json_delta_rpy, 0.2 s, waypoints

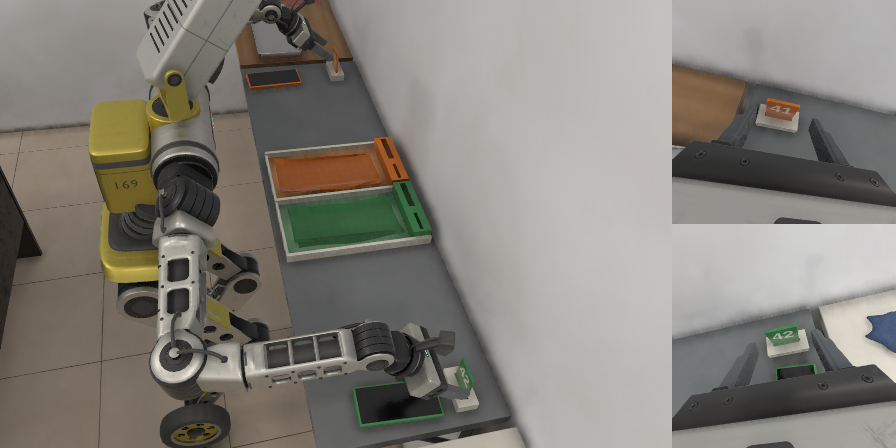R 466 -554 940, 76 0 -65, 0 -100 0, 74. L 465 515 939, 77 0 -64, 0 -100 0, 74. Base. Camera 106 -987 1845, 19 65 -73, 97 -22 6

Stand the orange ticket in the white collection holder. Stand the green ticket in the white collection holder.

{"right": {"position": {"x": 18.4, "y": 1.4, "z": -14.0}}, "left": {"position": {"x": 19.3, "y": 1.7, "z": -14.0}, "rotation": {"roll": 0.0, "pitch": 0.2, "yaw": -0.6}}, "base": {"forward": 0.0, "left": -0.1, "turn_left": 0.0}}
